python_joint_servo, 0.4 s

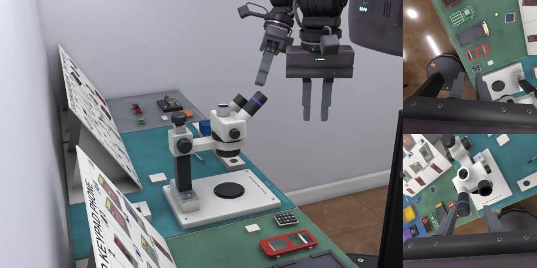R joints 114 22 -105 119 -66 -9 33, 452 14 306, 41 19 -89, -36 -87 -34, 51. L joints 128 51 -125 108 -79 21 23, 465 270 310, -1 -1 -100, 88 -47 0, 20. Torso joints 819. Base. Camera 888 914 595, -28 -88 -39, -95 32 -4
right.servo_j([1.992, 0.379, -1.826, 2.077, -1.157, -0.154, 0.574])
right.gripper.move(0.051)
left.servo_j([2.234, 0.885, -2.185, 1.877, -1.377, 0.364, 0.406])
left.gripper.move(0.020)
torso.move(0.819)
base.move(0.000, 0.000, 0.000)

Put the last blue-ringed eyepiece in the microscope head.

right.servo_j([2.003, 0.681, -1.883, 2.067, -1.151, 0.091, 0.298])
left.servo_j([2.235, 0.885, -2.186, 1.874, -1.379, 0.365, 0.402])
torso.move(0.818)
